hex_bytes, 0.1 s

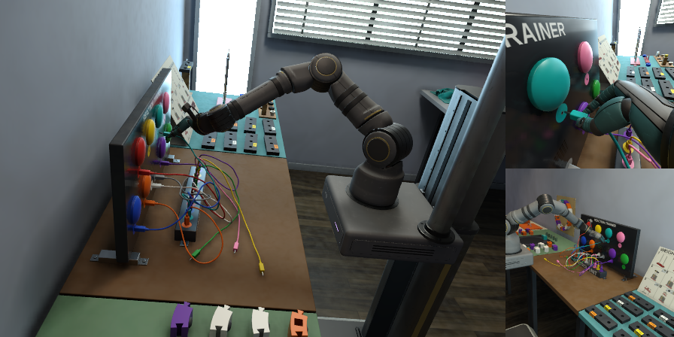R -191 518 1119, -77 64 0, 0 0 100, 2, tips 14 28 105, 13 48 106, 5 38 55. Base. Camera 734, 6 48 88, 99 -12 0

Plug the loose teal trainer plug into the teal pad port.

80F7EF7E882C76F7DDFFF800800800800800800800800800800800800
